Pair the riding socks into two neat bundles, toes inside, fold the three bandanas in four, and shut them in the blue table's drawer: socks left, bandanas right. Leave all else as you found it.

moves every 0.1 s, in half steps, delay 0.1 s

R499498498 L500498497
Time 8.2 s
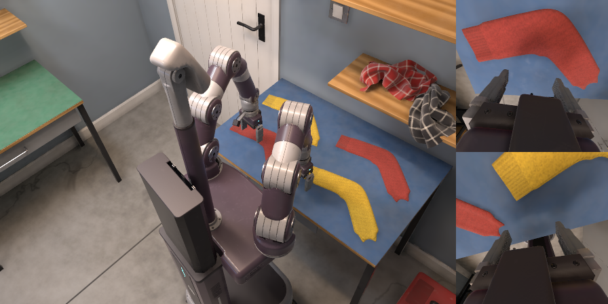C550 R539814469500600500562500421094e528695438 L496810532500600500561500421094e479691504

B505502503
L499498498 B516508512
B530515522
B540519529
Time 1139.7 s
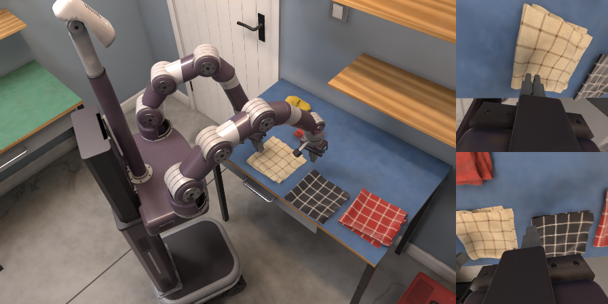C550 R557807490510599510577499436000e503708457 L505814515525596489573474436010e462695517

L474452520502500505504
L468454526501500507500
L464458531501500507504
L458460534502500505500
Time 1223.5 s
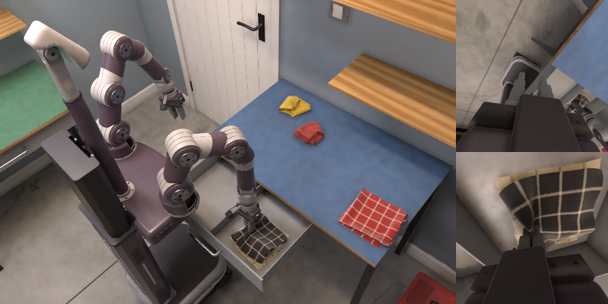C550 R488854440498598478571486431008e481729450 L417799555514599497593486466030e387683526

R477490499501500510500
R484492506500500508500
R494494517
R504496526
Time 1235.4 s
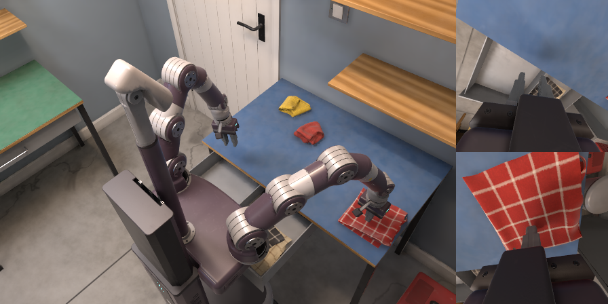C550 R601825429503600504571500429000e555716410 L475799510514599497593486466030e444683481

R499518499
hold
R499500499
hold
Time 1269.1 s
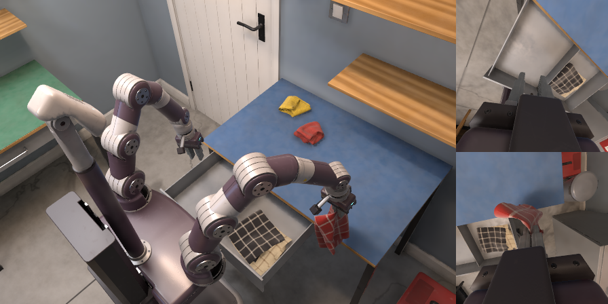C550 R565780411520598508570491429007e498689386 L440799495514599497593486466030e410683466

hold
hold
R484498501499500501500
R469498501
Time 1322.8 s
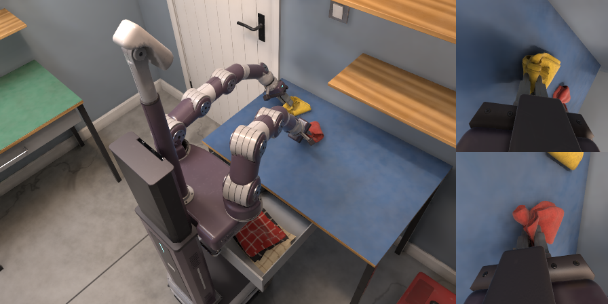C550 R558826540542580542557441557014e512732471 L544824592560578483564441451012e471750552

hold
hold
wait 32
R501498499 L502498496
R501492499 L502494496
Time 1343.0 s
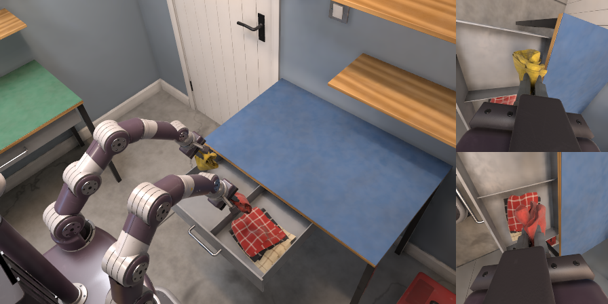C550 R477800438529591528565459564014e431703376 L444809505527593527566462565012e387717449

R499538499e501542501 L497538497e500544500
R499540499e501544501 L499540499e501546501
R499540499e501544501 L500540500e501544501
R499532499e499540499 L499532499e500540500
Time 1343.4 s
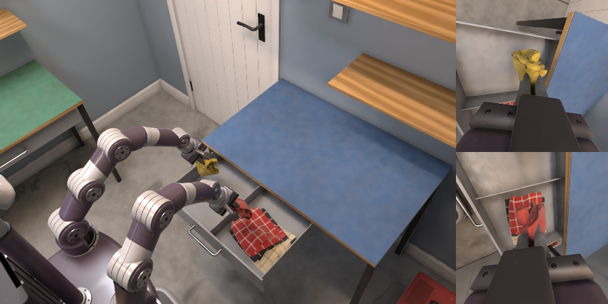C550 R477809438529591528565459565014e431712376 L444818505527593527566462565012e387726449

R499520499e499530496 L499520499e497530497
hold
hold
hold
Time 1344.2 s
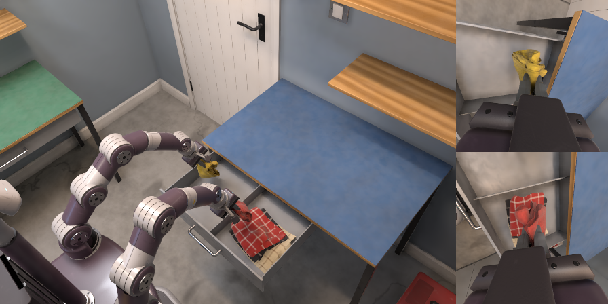C550 R477812438529591528565459565014e430716376 L444821505527593527566462565012e386730449

hold
hold
hold
hold
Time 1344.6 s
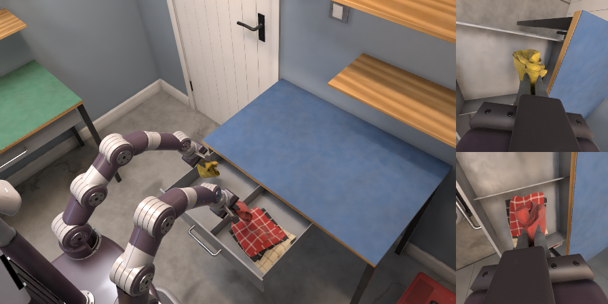C550 R477812438529591528565459565014e430716376 L444821505527593527566462565012e386730449

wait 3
L499500499
L506506503
L512512508
L517520509
L515524508
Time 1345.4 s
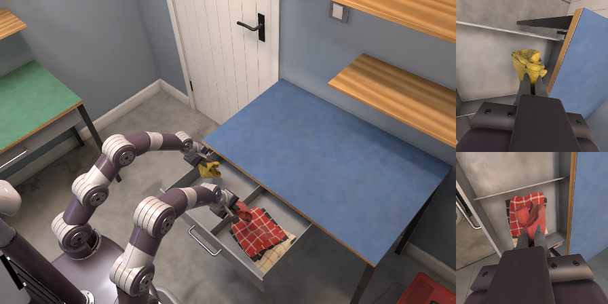C550 R477812438529591528565459565014e430716376 L447824506526593526566463565012e389733450

L513526505
L508526503
L501528499
L497528494
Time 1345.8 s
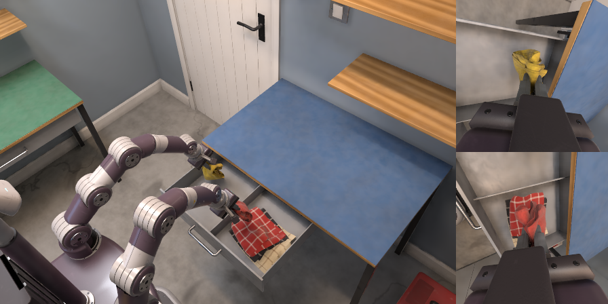C550 R477812438529591528565459565014e430716376 L449830507526593527566463565012e391738452

L492528488
L486526485
L481524482499498501500
L481522482
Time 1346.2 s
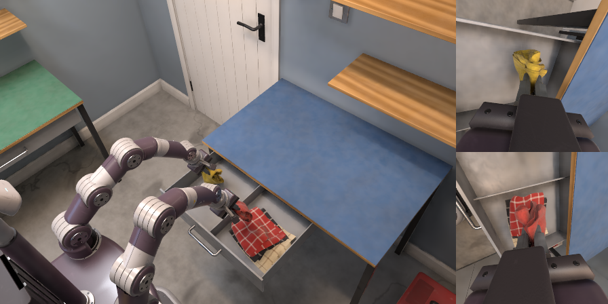C550 R477812438529591528565459565014e430716376 L446836505526593526566463565012e392739452

L482522481
L480522481499500501500
L480520481
L480520481499498501500
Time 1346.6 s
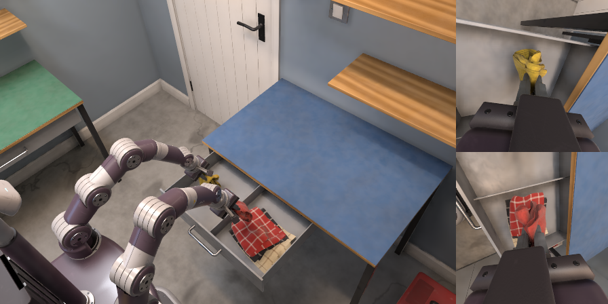C550 R477812438529591528565459565014e430716376 L442842501526593526566464565012e391739452

L481522479497498503500
L480522481
L480522481497500503500
L480522481
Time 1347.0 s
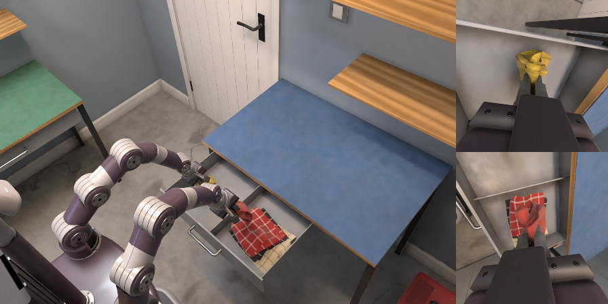C550 R477812438529591528565459565014e430716376 L439846497524594525567465566012e391739452

L482524481497498503500
L484524482
L484522485497498503500
L486520488
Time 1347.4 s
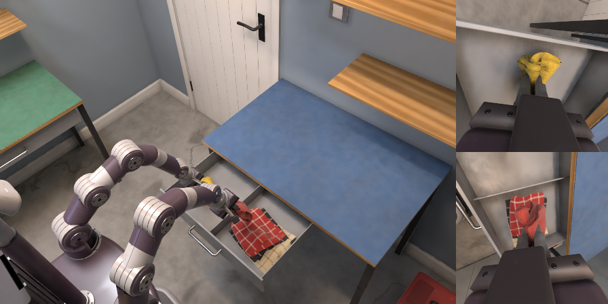C550 R477812438529591528565459565014e430716376 L435852493522595523567468567012e392741452

L489518491496500501500
L493512493
L496506496499498501500
hold
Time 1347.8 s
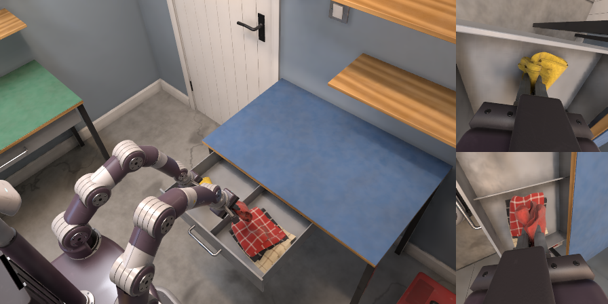C550 R477812438529591528565459565014e430716376 L434855492522595522567469567012e392743453

hold
hold
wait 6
L497500497500500500514
L496498496500500500507
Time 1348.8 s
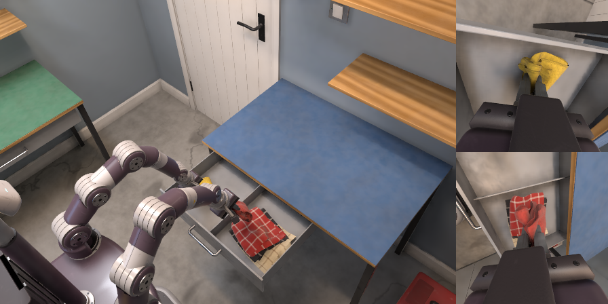C550 R477812438529591528565459565014e430716376 L433855492522595522567469567026e392743453

L496496496
L495494494500500500497
L495496494500500500512
L495496494
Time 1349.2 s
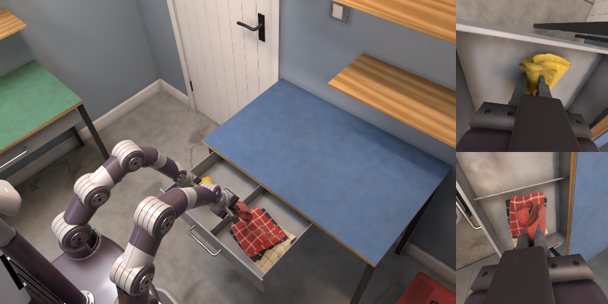C550 R477812438529591528565459565014e430716376 L432855491522595522567469567032e392742452

L495496494500500500507
L493496493
L493496493500500500507
L495496494
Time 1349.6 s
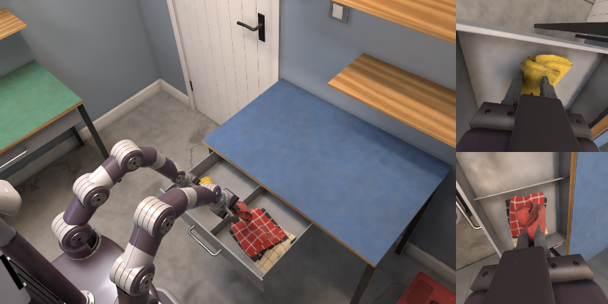C550 R477812438529591528565459565014e430716376 L431854490522595522567469567046e391741452

L493496493500500500506
L493496493
L495494494
L497490497
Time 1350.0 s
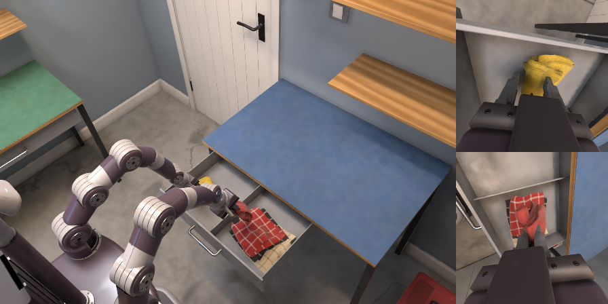C550 R477812438529591528565459565014e430716376 L430854489522595522567469567052e391739451

L499486499
L499478499
L499468499
L499456499
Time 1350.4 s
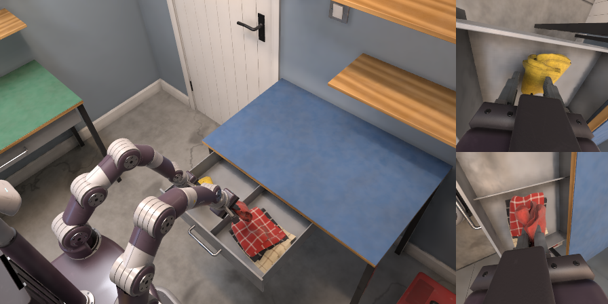C550 R477812438529591528565459565014e430716376 L430849488522595522567469567052e389736450

L499446499
L500438500
L500432500
L500430500
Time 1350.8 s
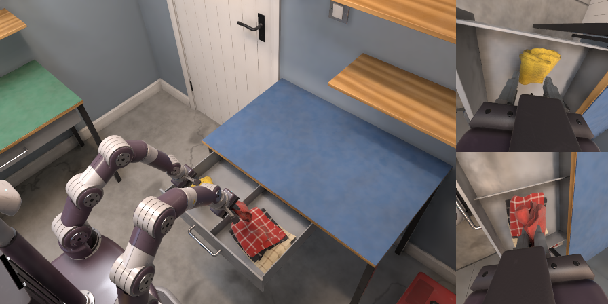C550 R477812438529591528565459565014e430716376 L430836489522595522567469567052e385728446

L500430500
L494428505
L485426514
L475432526
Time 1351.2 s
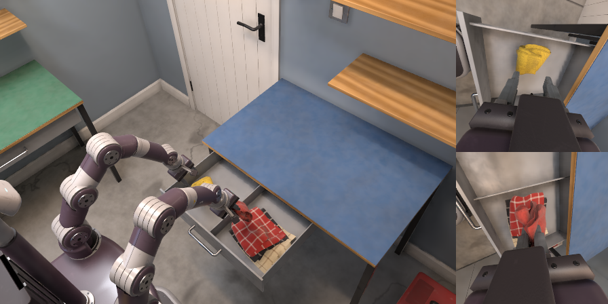C550 R477812438529591528565459565014e430716376 L429821490522595522567468567052e378719442

L463446537
L457460545
L456472546
L462484538
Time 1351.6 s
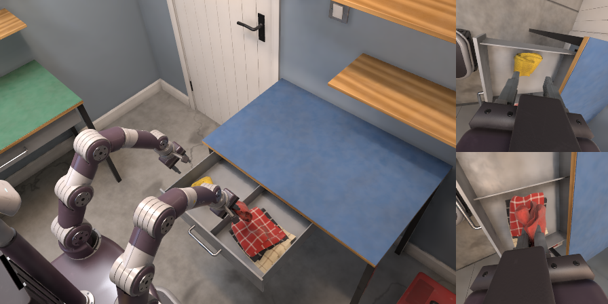C550 R477812438529591528565459565014e430716376 L420812499522595522567469567052e371716443

L472492526
L485496514
L496496504
hold
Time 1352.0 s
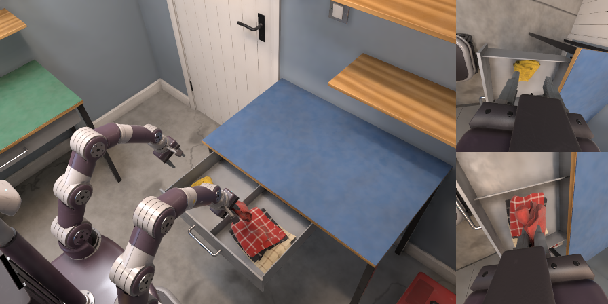C550 R477812438529591528565459565014e430716376 L416811503522595522567469567052e370716445

hold
R495498510 L499498499
R492498524
R488500538
R488500546
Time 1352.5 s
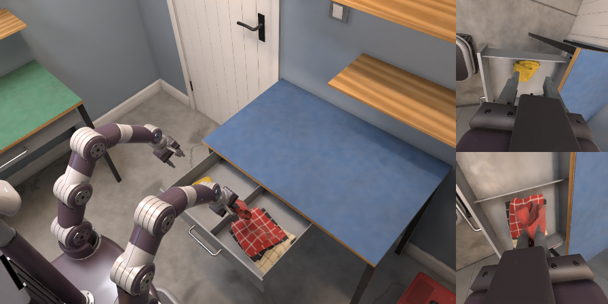C550 R476812442529591528565459565014e430717379 L416811503522595522567469567052e370716445

R487500550
R487500550
R487500550
R488502549503498500500
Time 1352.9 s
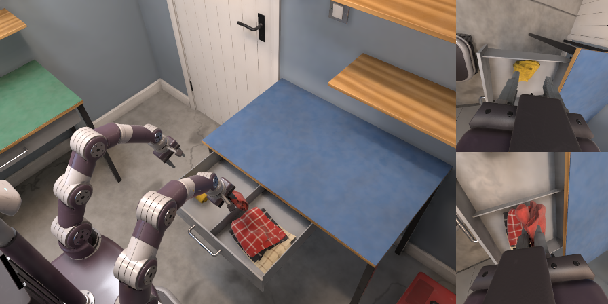C550 R473812453529591528565460565014e430722386 L416811503522595522567469567052e370716445

R489502548
R488502549
R488506552
R489508553
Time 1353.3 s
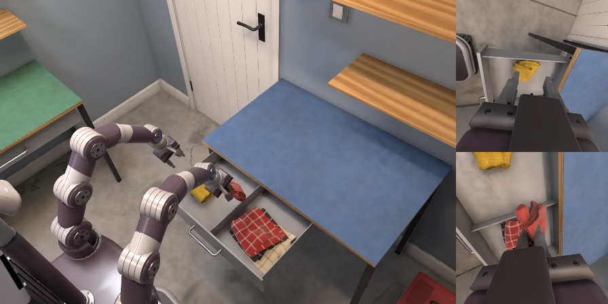C550 R471813464529591528564459565014e430727393 L416811503522595522567469567052e370716445

R489512553503500500500
R489516553
R492520545
R500524535503500497500
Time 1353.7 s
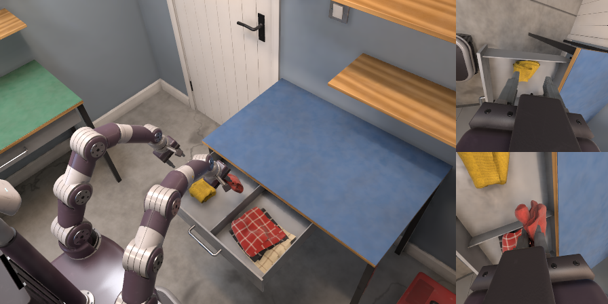C550 R468817476529591529565459565014e430736401 L416811503522595522567469567052e369716444

R507528526
R512534519503500497500
R512538513
R509538510
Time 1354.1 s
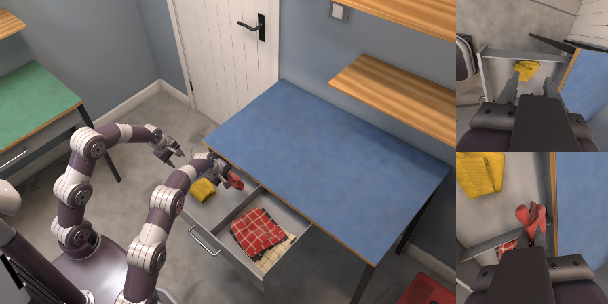C550 R470824482530590530564457564014e431744405 L416811503522595522567469567052e369716444

R507532505
R504522502503500497500
R501510499
hold
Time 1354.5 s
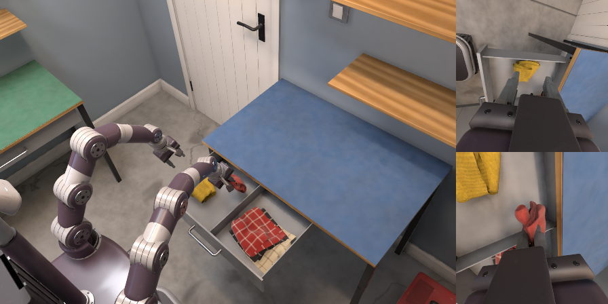C550 R471831484531590531564456563014e432748407 L416811503522595522567469567052e369716444

hold
hold
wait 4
R497506500
R496516501
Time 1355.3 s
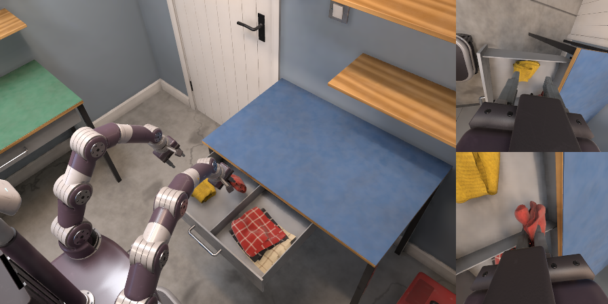C550 R471831484532590531564456563014e432749407 L416811503522595522567469567052e369716444

R494524500501498501500
R492528497
R490530493
R488528490500500500500
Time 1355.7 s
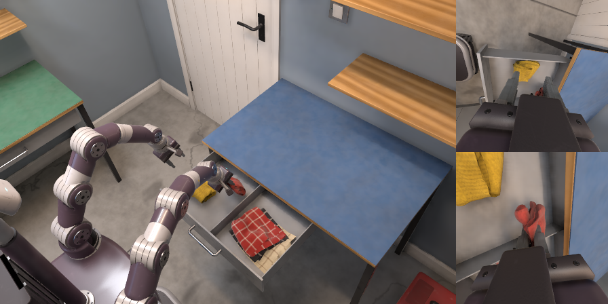C550 R470838484531590531563456564014e432752408 L416811503522595522567469567052e369716444

R484526485
R482524484
R482522481499500501500
R483520478
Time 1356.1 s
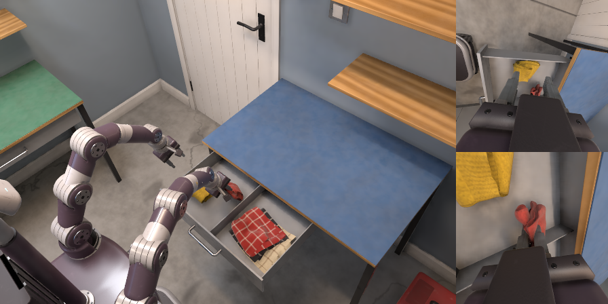C550 R466844480530590531564457564014e430752408 L416811503522595522567469567052e369716444

R481518479499500501500
R480520478
R480520478499500501500
R480520478497500503500
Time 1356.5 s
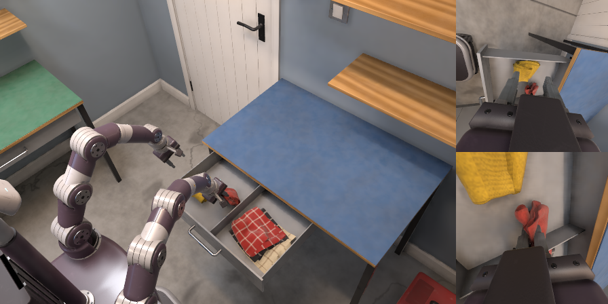C550 R462848476530591530564458564014e429751407 L416811503522595522567469567052e370716445

R480520478
R481520479499500501500
R482520481
R484518482499500501500
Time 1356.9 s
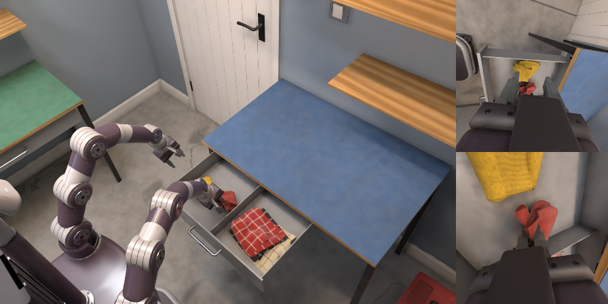C550 R458853472529591529564459565014e427752407 L416811503522595522567469567052e370716445

R488514487
R493510493
R497504494
hold
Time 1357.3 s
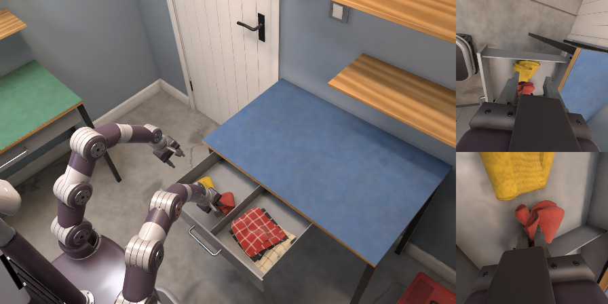C550 R456856471528592529565460565014e427753407 L416811503522595522567469567052e370716445

hold
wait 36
R499500499
R499502499
R500502497
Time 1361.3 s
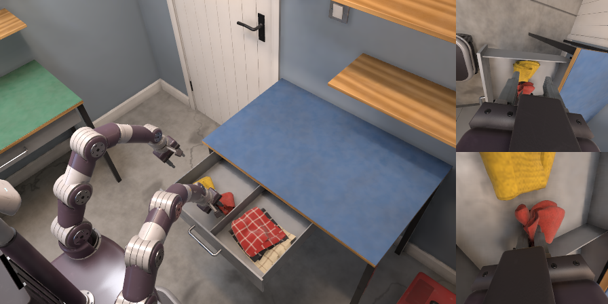C550 R456856471528592529565460565014e427753407 L416811503522595522567469567052e370716445

R500502497500500500514
R499500496500500500506
R495498494
R493496493
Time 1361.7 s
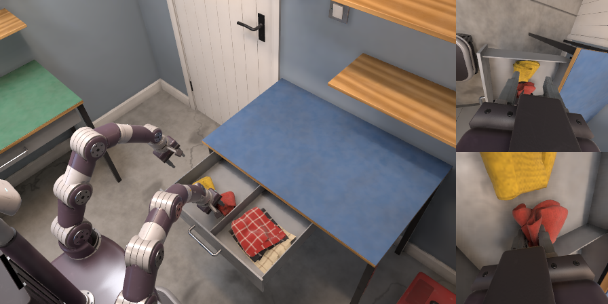C550 R456856470528592529565460565020e426753407 L416811503522595522567469567052e370716445

R493496493500500500513
R495496491
R496494493500500500508
R495494494
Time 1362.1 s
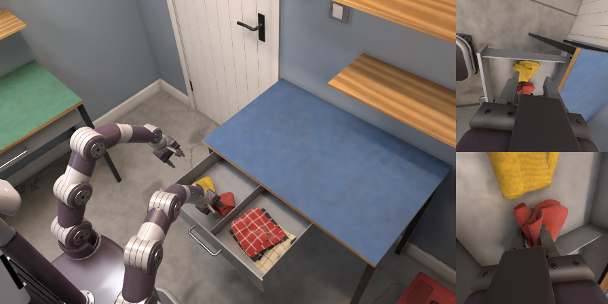C550 R455856469528592528565460565040e426752407 L416811503522595522567469567052e370716445

R493496493500500500506
R495496491
R495496491500500500506
R495494494
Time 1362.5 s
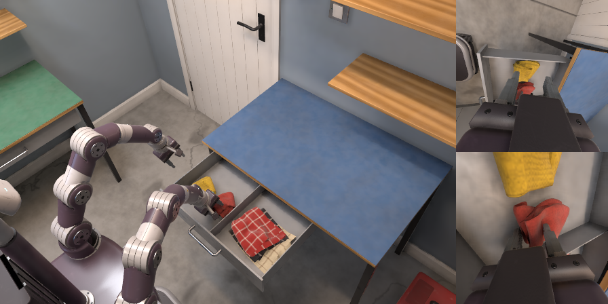C550 R453855468528592528565460565052e425751406 L416811503522595522567469567052e370716445

R495494494
R497492494
R499486496
R499476499
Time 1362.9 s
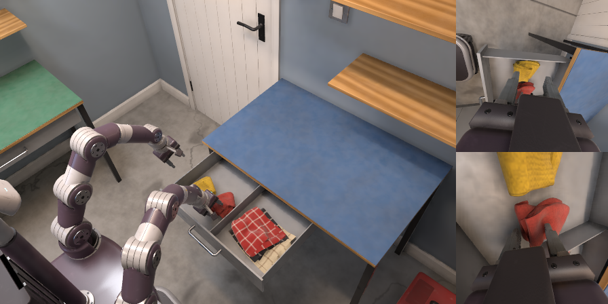C550 R453854467528592528565460565052e425750405 L416811503522595522567469567052e370716445

R499468499
R500456497
R500444497
R500436497
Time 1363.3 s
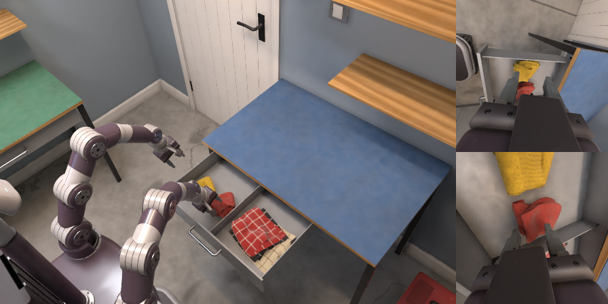C550 R453845467529591529565460565052e424742403 L416811503522595522567469567052e370716445

R499432499
R499432499
R500430497
R498432486
